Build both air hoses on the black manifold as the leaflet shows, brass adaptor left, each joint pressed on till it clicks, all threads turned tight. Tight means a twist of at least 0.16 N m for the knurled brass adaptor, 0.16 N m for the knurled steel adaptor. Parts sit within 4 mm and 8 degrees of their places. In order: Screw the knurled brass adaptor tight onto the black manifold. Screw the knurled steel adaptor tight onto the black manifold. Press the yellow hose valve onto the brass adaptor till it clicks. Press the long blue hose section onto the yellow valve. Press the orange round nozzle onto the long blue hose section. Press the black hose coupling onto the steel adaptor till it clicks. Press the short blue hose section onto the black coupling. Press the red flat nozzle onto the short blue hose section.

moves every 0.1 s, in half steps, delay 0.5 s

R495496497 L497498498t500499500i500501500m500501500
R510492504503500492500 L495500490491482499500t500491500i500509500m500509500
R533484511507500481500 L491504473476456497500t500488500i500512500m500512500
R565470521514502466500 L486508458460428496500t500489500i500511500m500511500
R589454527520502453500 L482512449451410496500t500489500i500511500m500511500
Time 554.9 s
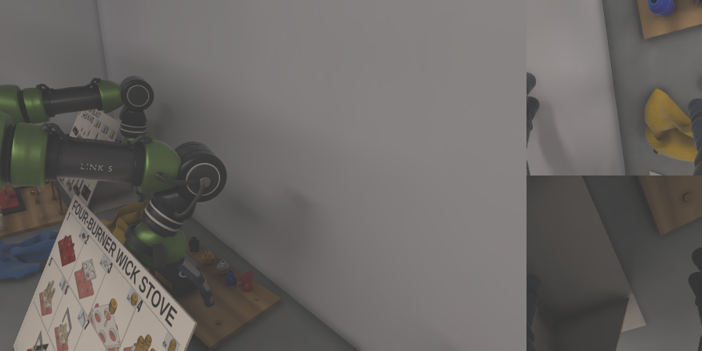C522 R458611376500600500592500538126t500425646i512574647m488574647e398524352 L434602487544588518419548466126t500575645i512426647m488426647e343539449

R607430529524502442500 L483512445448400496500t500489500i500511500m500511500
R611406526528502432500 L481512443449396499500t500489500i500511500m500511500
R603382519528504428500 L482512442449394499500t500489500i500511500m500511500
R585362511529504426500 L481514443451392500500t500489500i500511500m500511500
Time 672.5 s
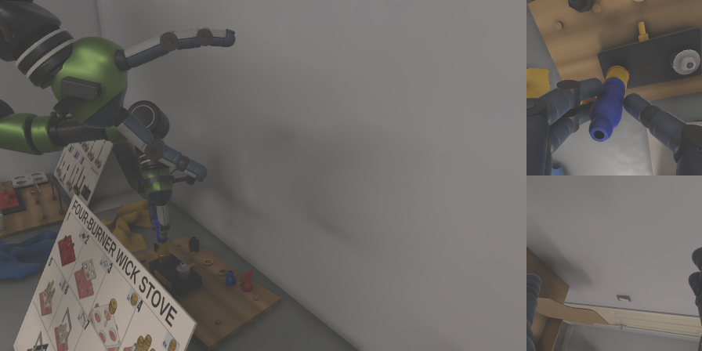C522 R483525353597524510524403503126t500425646i512574647m488574647e371554342 L442611440494599512538513408020t500517644i512481647m488480647e352554448

L496498501
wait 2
L497484501
L498454499
L491418501500496500500
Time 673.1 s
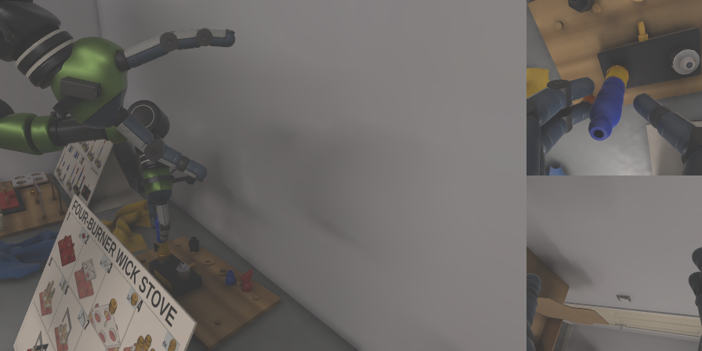C522 R483525353597524510524403503126t500425646i512574647m488574647e371554342 L442611440494599512538513408034t500526645i512475647m488475646e352554448

L477388504497490497500
L454406511494478494500
L426472518490466492500
L408548520488458491500
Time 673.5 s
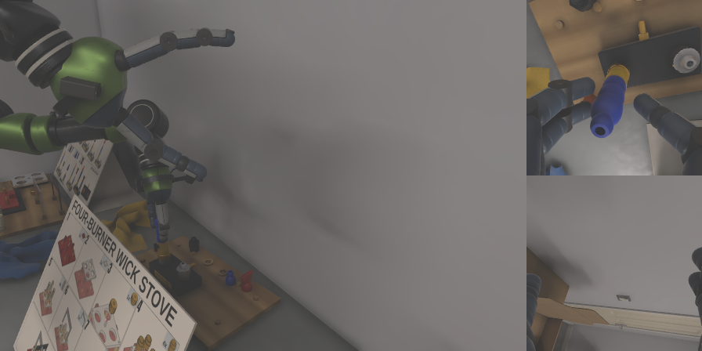C522 R483525353597524510524403503126t500425646i512574647m488574647e371554342 L442610440494599512538513408034t500526645i512475647m488475646e351554448

L405606521486458491500
L417626519488462491500
L435624515489470494500
L455600511493478495500
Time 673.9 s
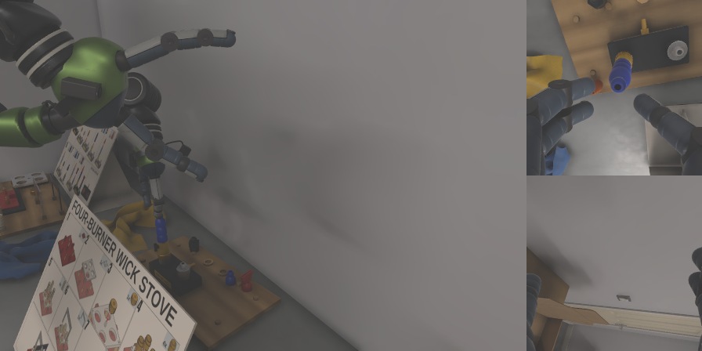C522 R483525353597524510524403503126t500425646i512574647m488574647e371554342 L439596441496599510544510411034t500526645i512475647m488475646e349555448

L475564506
hold
L494512500
hold
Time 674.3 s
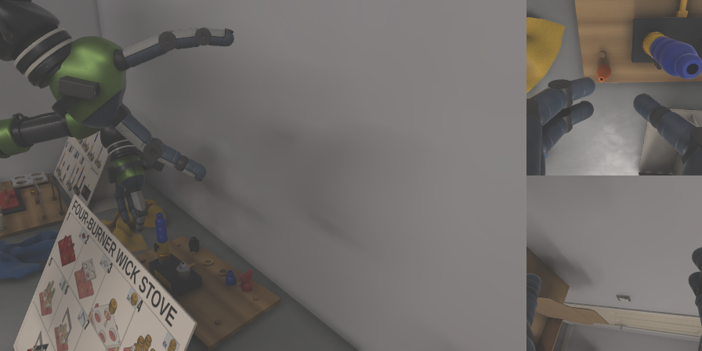C522 R483525353597524510523403503126t500425646i512574647m488574647e371554342 L425610444499600502562502422034t500526645i512475647m488475646e331559448

hold
hold
L497524501
L497548501502502501500
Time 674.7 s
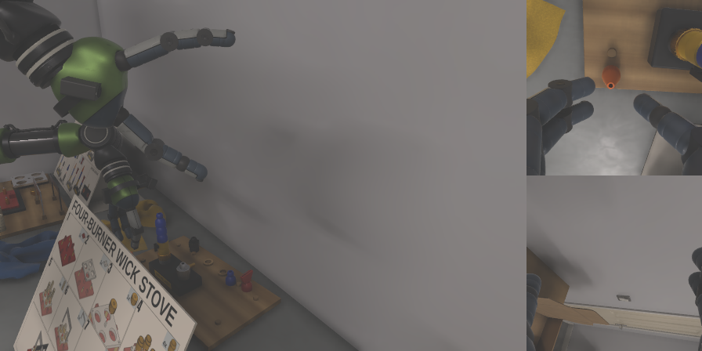C522 R483525353597524510524403503126t500425646i512574647m488574647e371554342 L422620445500600500568500427034t500526645i512475647m488475646e324559448

L497566501
L497566501
L497558501500500500500
L497546501
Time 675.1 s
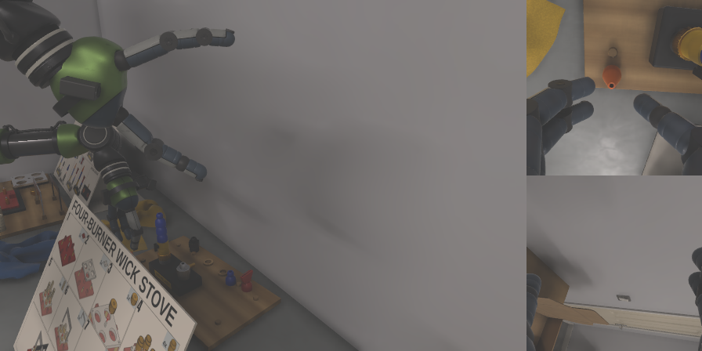C522 R483525353597524510524403503126t500425646i512574647m488574647e371554342 L421621445500600500568500427034t500526645i512475647m488475646e323559448

L497530501
hold
hold
hold
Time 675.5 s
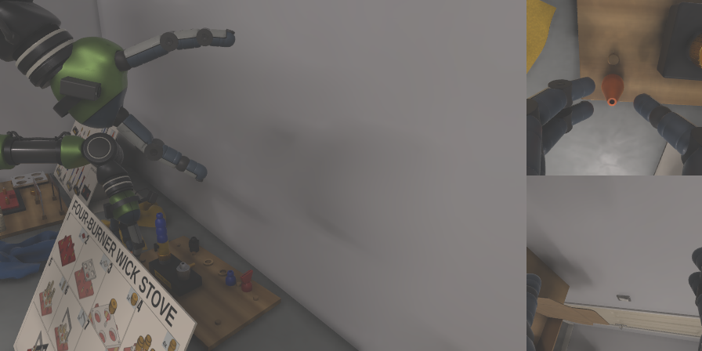C522 R483525353597524510524403503126t500425646i512574647m488574647e371554342 L421630445500600501567501426034t500526645i512475647m488475646e324559448

hold
Lt500496500i500505499m500503500
Lt500495500m500504500
Li500506500
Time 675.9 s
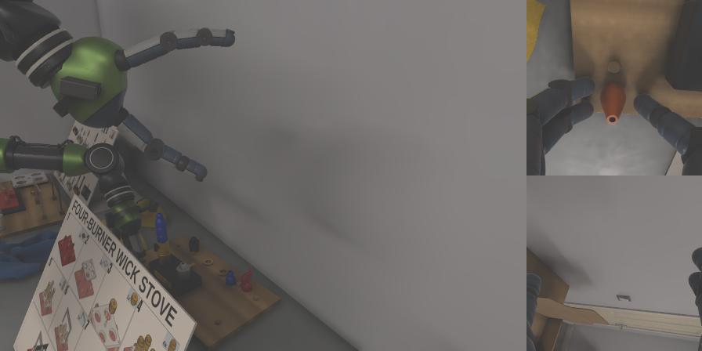C522 R483525353597524510524403503126t500425646i512574647m488574647e371554342 L421635445500600500567500426034t500526645i512475647m488475646e325559448

Lt500495500i500504500m500504500
Lt500495500i500504500m500504500
Li500505500m500504500
Lt500495500m500504500
Lt500495500i500505500m500504500
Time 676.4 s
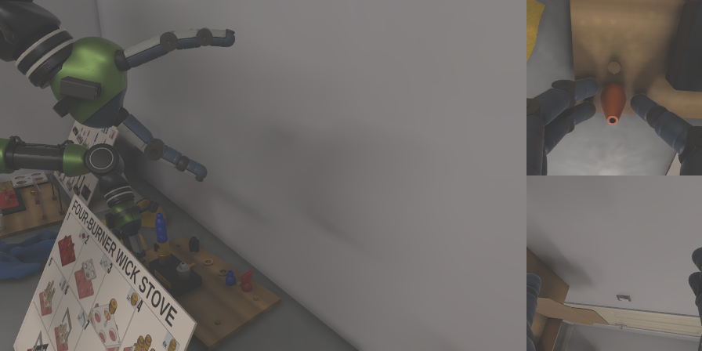C522 R483525353597524510524403503126t500425646i512574647m488574647e371554342 L421635445500600500568500426027t500522645i512479646m488477646e325559448

Lt500501500i500499500m500504500
Lt500499499i500502499m500499500
Lt500490496i500508497m500506498
Lt500481492i500514495m500511496
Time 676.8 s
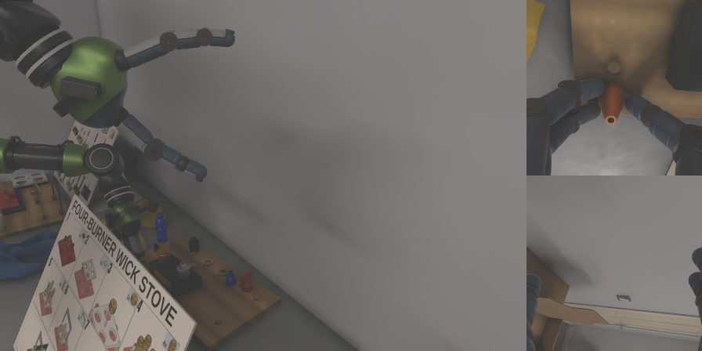C522 R483525353597524510524403503126t500425646i512574647m488574647e371554342 L421635445500600500568500426018t500517645i512483647m488482646e325559448

L500494500i500514495m500512496
L500468500m500512495
L500434500t500485494i500515495
L503392499t500486494i500514495
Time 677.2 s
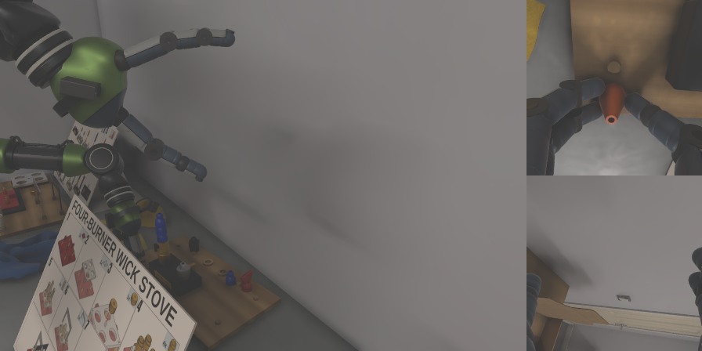C522 R483525353597524510524403503126t500425646i512574647m488574647e371554342 L421635445500600500568500426017t500517646i512484647m488483647e325559448

L507362498500498500500m500511496
L518344496501496503500t500485493i500515494m500512495
L532340493503492503500t500482492i500516493m500514495
L560352486504484506500t500480491i500518493m500515494
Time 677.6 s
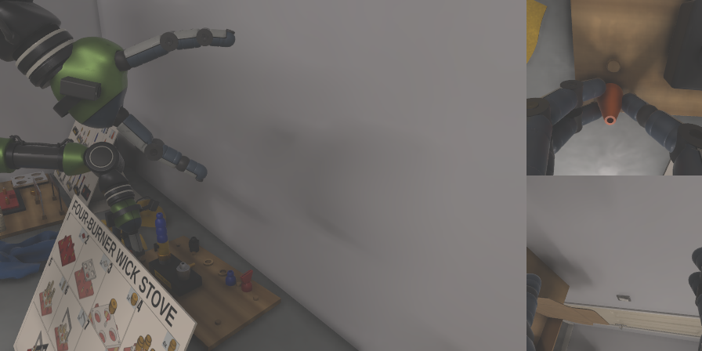C522 R483525353597524510524403503126t500425646i512574647m488574647e371554342 L421634445500600500567500426013t500514644i512484647m488484646e325559448

L585374482505478508500t500479490i500519492m500516494
L601420479505476508500
L599462479506476506500t500485493i500515494m500512495
L572490484t500486494i500514495m500511496
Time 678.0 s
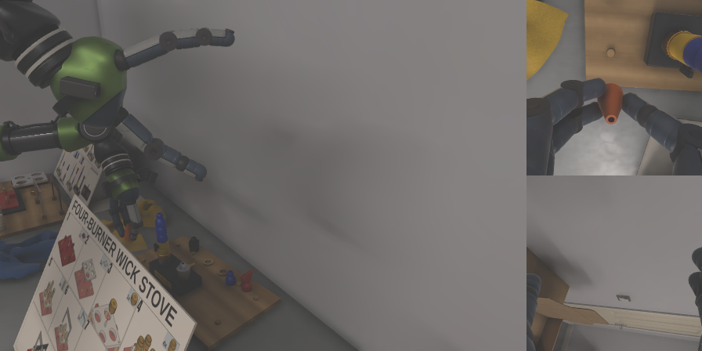C522 R483525353597524510523403503126t500425646i512574647m488574647e371554342 L423613445500600501568500427013t500514645i512485647m488484646e324559448

L539498491504490501500
Lt500484493i500515494m500513495
Lt500486494i500514495m500511496
hold
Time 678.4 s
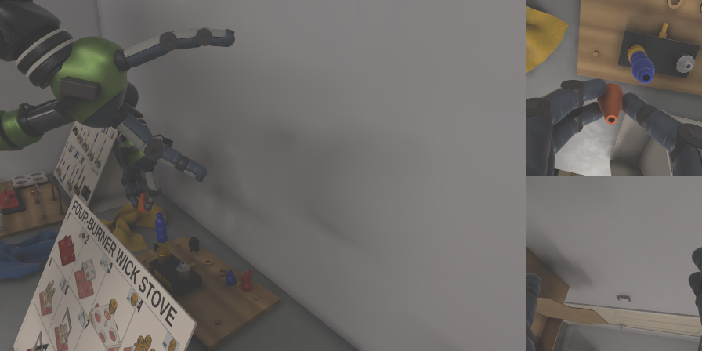C522 R483525353597524510524403503126t500425646i512574647m488574647e371554342 L435595442496600503575505435012t500514644i512485646m488484646e338558448

L498500499
hold
hold
L498500499
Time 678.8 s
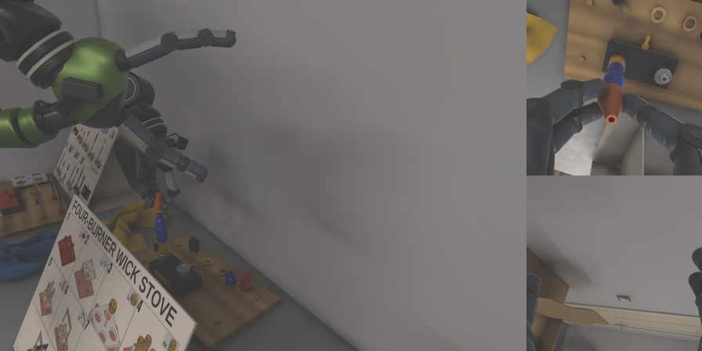C522 R483525353597524510524403503126t500425646i512574647m488574647e371554342 L443595441494600505579508439012t500514645i512485647m488484646e347556448

L498500499
hold
hold
hold
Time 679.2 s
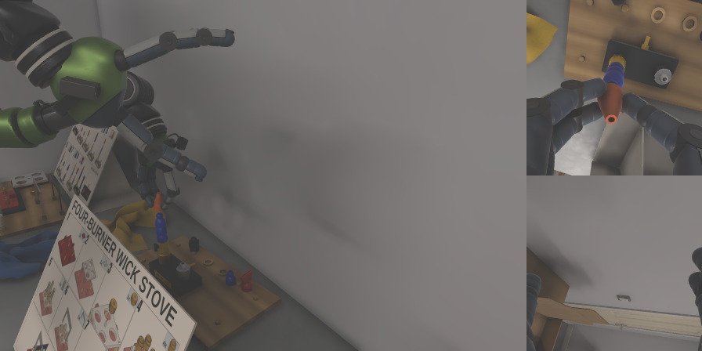C522 R483525353597524510524403503126t500425646i512574647m488574647e371554342 L443595441494600505579507439012t500514645i512485647m488484646e347555448

L494506500493500489500t500484493i500516493m500514495
L491514501488500481500t500480491i500519492m500516494
L489520502488500481500t500480490m500517493
L491518501
L494518500
L496518499
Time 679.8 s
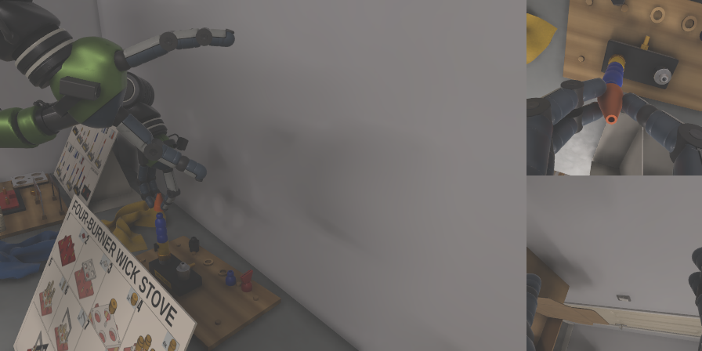C522 R483525353597524510524403503126t500425646i512574647m488574647e371554342 L443595441495600505579507439012t500514645i512485647m488484646e347555448

L498522499
L497524501
L496528501t500477489i500522490m500519492
L494532500t500475486i500524488m500521490
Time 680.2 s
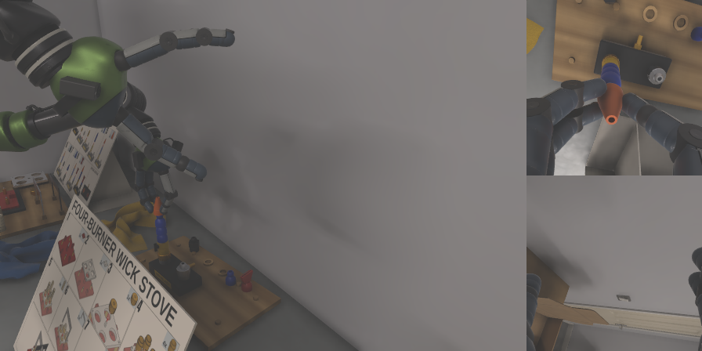C522 R483525353597524510524403503126t500425646i512574647m488574647e371554342 L442598441503600499579497439012t500514644i512485646m488485646e341557448

L494538500t500472484i500526487m500523489
L493542502t500470483i500525489
L494538500m500522490
L491534501t500471483
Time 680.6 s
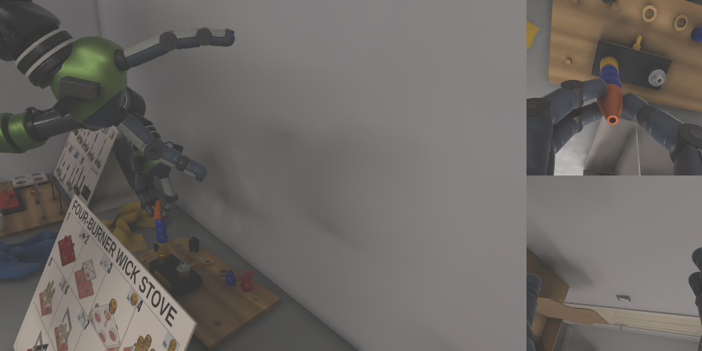C522 R483525353597524510523403503126t500425646i512574647m488574647e371554342 L442600440504600499579496439012t500514644i512485646m488485646e340557448

L494520500
L494500500
L496492501
L496486501
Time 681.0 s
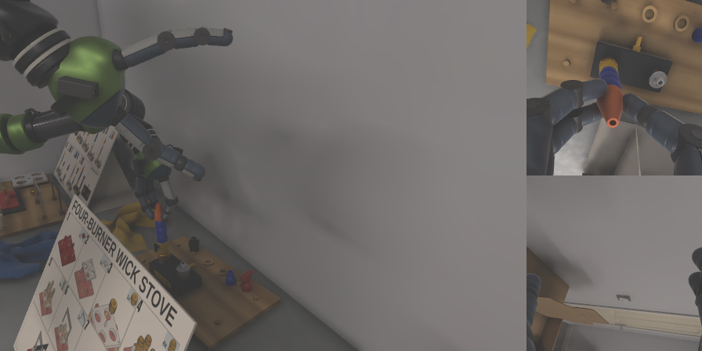C522 R482525353597524510523403503126t500425646i512574647m488574647e371554342 L442602440505600499579496439011t500514644i512485646m488485645e340557448

hold
Lt500473486i500524489m500522491
L496490499t500478489i500520491m500518493
Lt500476487i500523489m500521491
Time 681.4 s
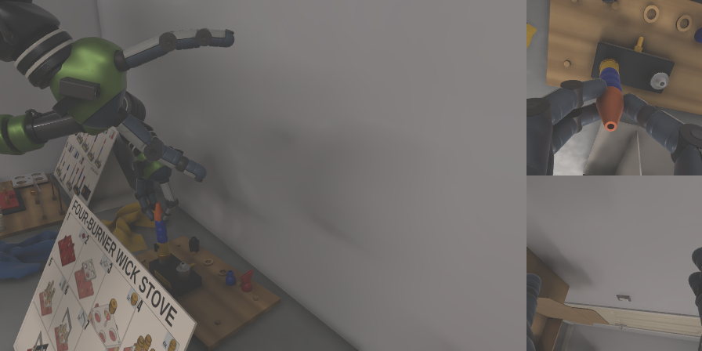C522 R483525353597524510524403503126t500425646i512574647m488574647e371554342 L442602441504600499579496439012t500513644i512485646m488485645e340557448

Lt500473485i500525488m500523489
Lt500471483i500526487m500524488
L498498499
Lt500472484
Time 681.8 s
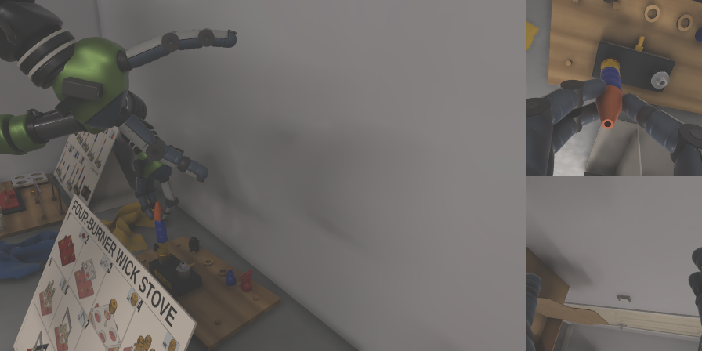C522 R483525353597524510524403503126t500425646i512574647m488574647e371554342 L442602441503600499579497439012t500513644i512485647m488484646e340557448

hold
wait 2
L498498499
hold
hold
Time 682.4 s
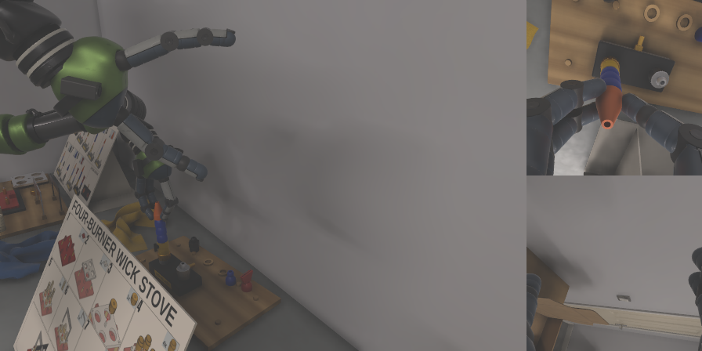C522 R483525353597524510524403503126t500425646i512574647m488574647e371554342 L442602441504600499579497439012t500513644i512485647m488484646e340557448

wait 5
L498496499t500484493i500515494m500514495
L498492499t500498500i500502500m500502500
L498490499t500501500i500499500m500499500
Lt500502500i500498500m500498500
Lt500503499i500497499m500497499
Lt500508500i500493499m500493499
Lt500510501i500490499m500490500
Lt500509501i500492499m500493500
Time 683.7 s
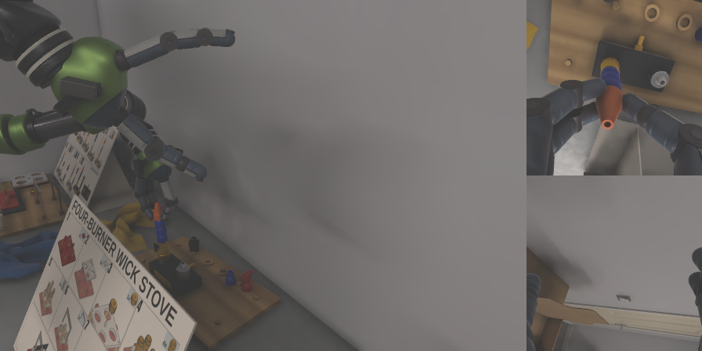C522 R483525353597524510524403503126t500425646i512574647m488574647e371554342 L442602440504600499579497439013t500514644i512484647m488484646e340557448

Li500497500m500497501
hold
hold
Lt500501500
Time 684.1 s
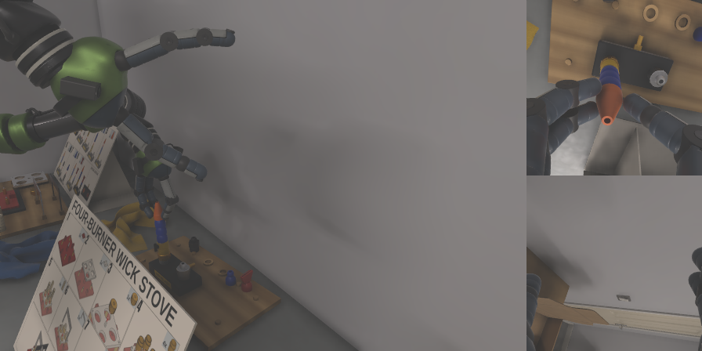C522 R483525353597524510524403503126t500425646i512574647m488574647e371554342 L442601440504600499579496439021t500518644i512480647m488480646e340557448

L496498501
Lt500501501
L497482501
L499454502500498500500
L510436519500484500500
L528442551499460502500
L546478578499438504500
